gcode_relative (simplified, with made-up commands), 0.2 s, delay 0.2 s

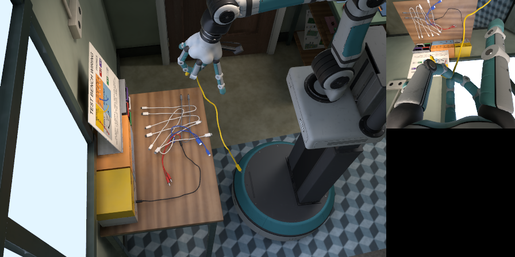R 554 67 1450, 30 4 -95, 79 55 27, 0, tips 0 -6 134, 100 -32 140, 5 7 134, -6 7 134, -100 -32 140. Base. Camera 628 781 2360, -5 -49 -87, -99 11 0

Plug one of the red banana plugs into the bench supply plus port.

G91 G1 X-0.1 Y-0.4 Z3.3
